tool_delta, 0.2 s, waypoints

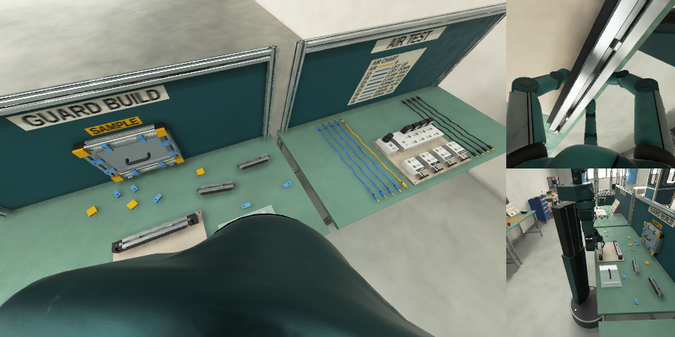R -351 768 -54, -1 100 0, 36 0 -93, 57, tips 0 -44 152, 29 17 151, -29 17 151. Base. Camera 842, 0 85 53, 100 0 0

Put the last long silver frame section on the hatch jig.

R500500504499501500485t500522494i497486497m502486497 B500500500
